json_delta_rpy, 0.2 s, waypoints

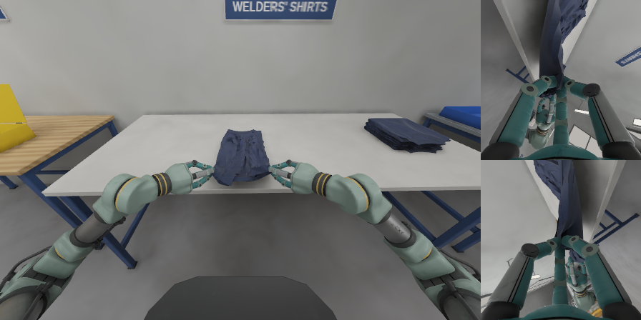R 536 -115 149, 72 62 -31, -68 56 -48, 1, tips 0 -7 148, 9 5 149, -8 3 148. L 534 106 148, 72 -63 -31, 69 55 48, 0, tips 0 7 148, 9 -6 149, -5 -2 148. Base. Head 0 36. Camera 113 0 497, 81 0 -59, 0 -100 0

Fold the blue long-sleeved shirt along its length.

{"right": {"position": {"x": -0.3, "y": 0.0, "z": 1.0}, "rotation": {"roll": 0.2, "pitch": -0.1, "yaw": 0.1}, "grip": 0.19, "thumb": {"thumb_x": 0.0, "thumb_y": 21.8, "thumb_z": -14.3}, "index": {"index_x": -31.7, "index_y": -18.0, "index_z": -23.8}, "middle": {"middle_x": 28.2, "middle_y": -13.7, "middle_z": -21.7}}, "left": {"position": {"x": -0.8, "y": -0.3, "z": 1.0}, "rotation": {"roll": -0.1, "pitch": -0.4, "yaw": -0.1}, "grip": 0.17, "thumb": {"thumb_x": 0.0, "thumb_y": -21.7, "thumb_z": -13.7}, "index": {"index_x": -29.3, "index_y": 17.7, "index_z": -21.9}, "middle": {"middle_x": 25.8, "middle_y": 13.2, "middle_z": -20.9}}, "base": {"forward": -0.2, "left": -0.5, "turn_left": 0.0}, "head": {"pan": 0.1, "tilt": 0.0}}
